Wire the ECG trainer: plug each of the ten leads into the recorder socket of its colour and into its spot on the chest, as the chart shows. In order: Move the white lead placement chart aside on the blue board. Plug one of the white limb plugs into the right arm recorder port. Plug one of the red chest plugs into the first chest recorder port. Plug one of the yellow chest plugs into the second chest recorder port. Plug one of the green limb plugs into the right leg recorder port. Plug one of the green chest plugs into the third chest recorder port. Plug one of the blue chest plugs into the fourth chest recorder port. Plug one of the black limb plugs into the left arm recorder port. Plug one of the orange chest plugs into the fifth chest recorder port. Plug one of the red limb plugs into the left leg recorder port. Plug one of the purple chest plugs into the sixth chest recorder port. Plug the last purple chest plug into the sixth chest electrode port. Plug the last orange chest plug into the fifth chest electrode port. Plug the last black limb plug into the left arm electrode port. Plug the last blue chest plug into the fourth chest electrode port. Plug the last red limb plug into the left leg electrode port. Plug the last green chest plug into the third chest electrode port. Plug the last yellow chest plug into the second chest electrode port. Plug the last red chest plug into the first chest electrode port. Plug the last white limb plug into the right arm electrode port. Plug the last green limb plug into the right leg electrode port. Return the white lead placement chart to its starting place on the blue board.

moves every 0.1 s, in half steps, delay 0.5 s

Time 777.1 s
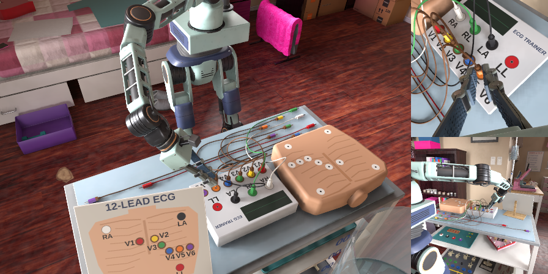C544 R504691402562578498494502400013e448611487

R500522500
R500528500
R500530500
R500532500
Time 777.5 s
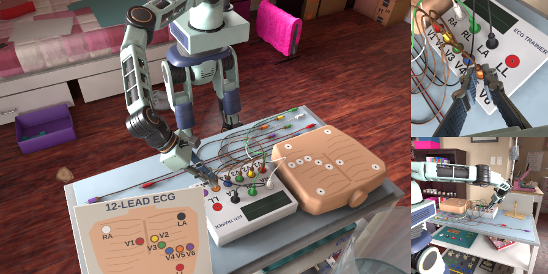C544 R504692402563578498494502400013e448612487

R500534500
hold
hold
R500518500
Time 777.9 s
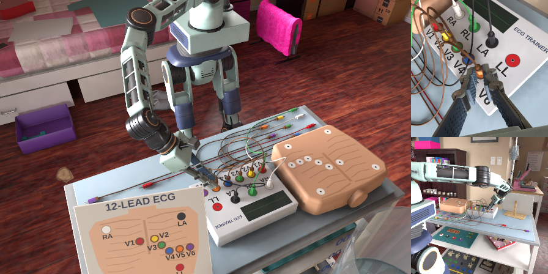C544 R504694402563577497494502400013e448614487

R502508501
R503502499
R503496499501500503500
hold
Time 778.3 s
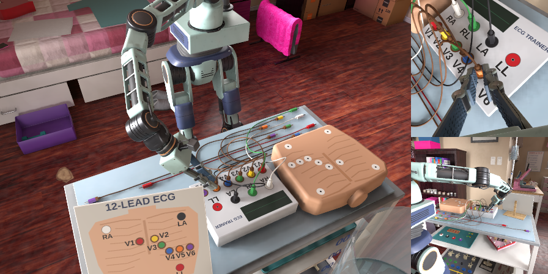C544 R504695402564577497494502400013e449615487

hold
R502496501500500500510
R502496501500500500508
R500498500
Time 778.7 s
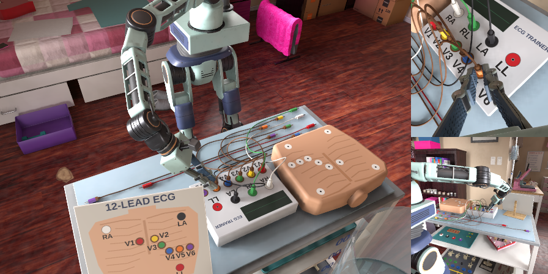C544 R504695402563578498494502400013e448614487

hold
hold
hold
R491476501
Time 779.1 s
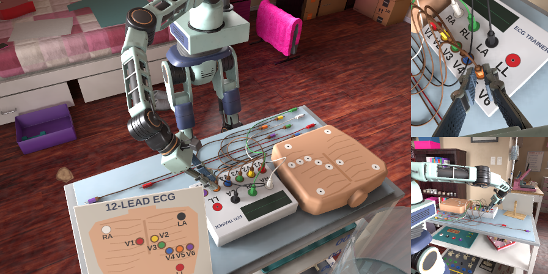C544 R505694402562578498494502400020e449613487

R480448502
R467424504497500503500
R460418506493498510500
R457432511490496520500
R461460517487494527500
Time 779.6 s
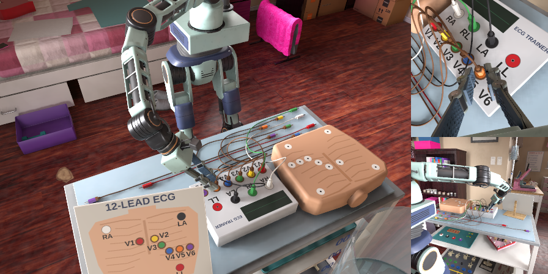C544 R505694402562578498494503400021e449613487

R465484518484494531500
R467494519484494531500
R471500518486492531500
R472504516487492534500
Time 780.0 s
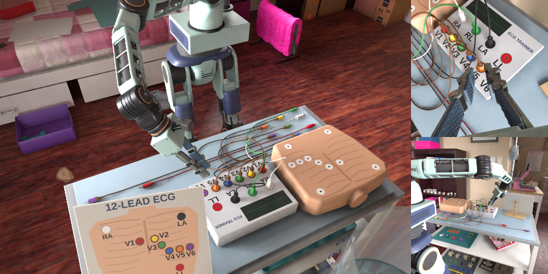C544 R497678403558582495494498400021e443603490

R476506516489492534500
R478508516489492534500
R481510515491492535500
R479510514493492536500
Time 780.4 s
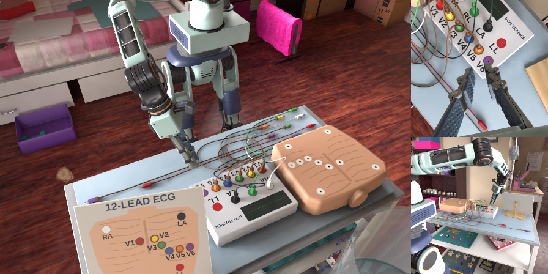C544 R490674407538591487500486401021e439587497

R481510515495492536500
R483512515495494534500e548464488
R483512515495494534500e548472486
R483514514497492537500
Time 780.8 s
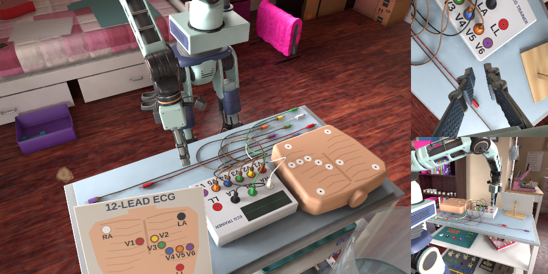C544 R484676411515597480511478403021e443574499

R485514514497492537500
R485514514497494535500
R483514514497494535500
R486514512497492537500
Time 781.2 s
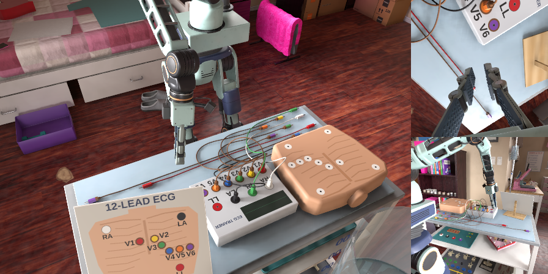C544 R480679414491597476522479405021e453564498

R485514514499492537500
R485516514499494535500
R483520514497494535500
R484526512497494537500
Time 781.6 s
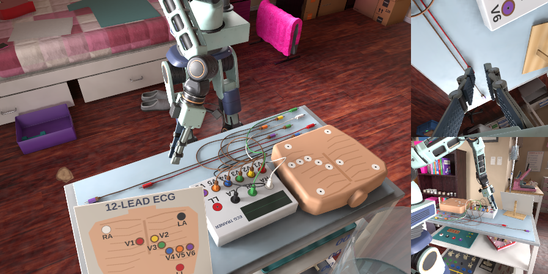C544 R476682417467590472532483407021e464560493

R481546509497494535500
R476564503497494529500e530578457
R477566501498496518500
R484554497
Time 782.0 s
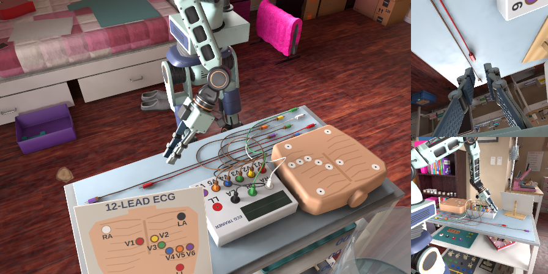C544 R472685420446578468541492409021e476562488

R494528498
R498510499
hold
hold
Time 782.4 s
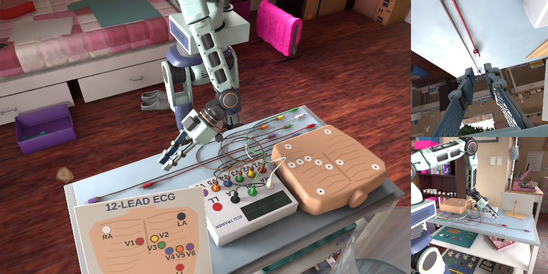C544 R468696421431563464546500411021e485574479

R482506492
R466512483500502500500
R453520477
R453526475500502500500
R466530483
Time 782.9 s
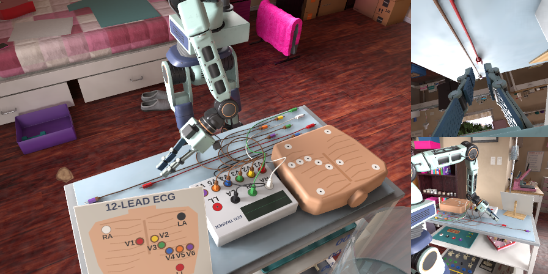C544 R466701421430562463547500412021e486581476

R483528493
R496516499
hold
R500502500
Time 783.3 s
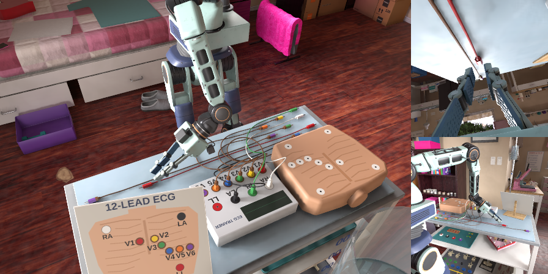C544 R460704418430562464546500411021e483584476

R500502500501500498479
hold
hold
R503500499
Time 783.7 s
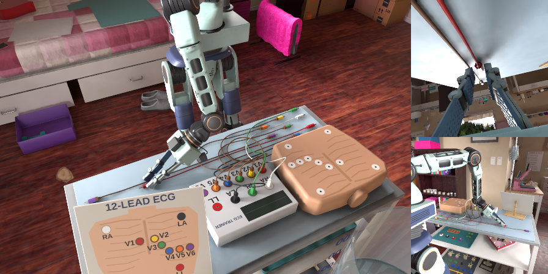C544 R455709415429561465545501411021e481589475

hold
hold
hold
hold
R504472501500504494500
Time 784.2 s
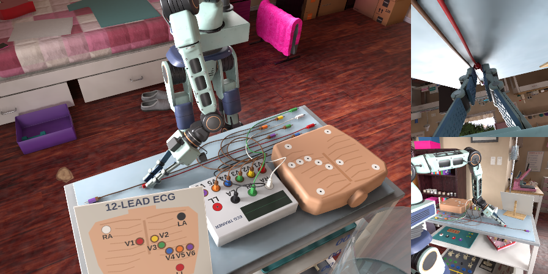C544 R455709415430562465545501411014e481589475

R507442504500506485500
R513416504499510477500
R518412504499512470500e458410547
R523422499500514466500
R528438496499514464500
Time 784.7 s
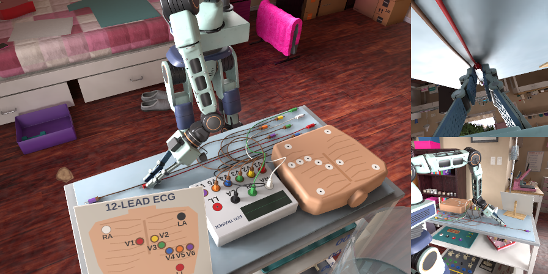C544 R455709415430562465545500411013e481589475

R532458493497514463500
R534468492497514463500
R535476490495512463500
R537482491495512463500
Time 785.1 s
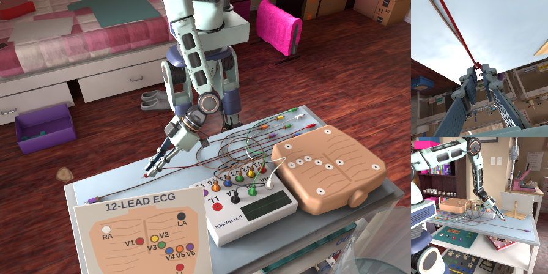C544 R458694416438572469539493408013e475572482

R537484491495512463500
R535484488494512465500
R535484488495512463500e454510521
R535486488497514463500e450518520
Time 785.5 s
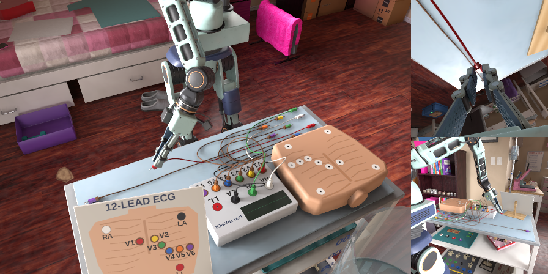C544 R465684415457586473525483405013e467562491

R534488486497514463500
R537490482497512463500
R538488480499512464500
R536488478501512463500
